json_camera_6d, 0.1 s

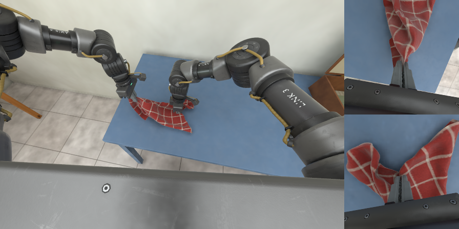R 33 -20 785, 0 49 87, -13 87 -48, 3. L -185 -79 698, 15 51 84, -18 85 -49, 2. Base. Head 3 60. Camera 697, 0 -50 -87
{"right": {"position": [0.033, -0.020, 0.785], "rotation": [0.992, 0.110, -0.061, -0.125, 0.867, -0.482], "gripper": 0.003}, "left": {"position": [-0.185, -0.079, 0.698], "rotation": [0.972, 0.083, -0.221, -0.183, 0.853, -0.488], "gripper": 0.002}, "base": [0.000, 0.000, 0.000], "head": [0.051, 1.048]}

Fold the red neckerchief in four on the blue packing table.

{"right": {"position": [0.033, -0.016, 0.791], "rotation": [0.992, 0.109, -0.060, -0.124, 0.867, -0.483], "gripper": 0.007}, "left": {"position": [-0.185, -0.079, 0.698], "rotation": [0.972, 0.082, -0.221, -0.183, 0.854, -0.487], "gripper": 0.000}, "base": [0.000, 0.000, 0.000], "head": [0.051, 1.048]}
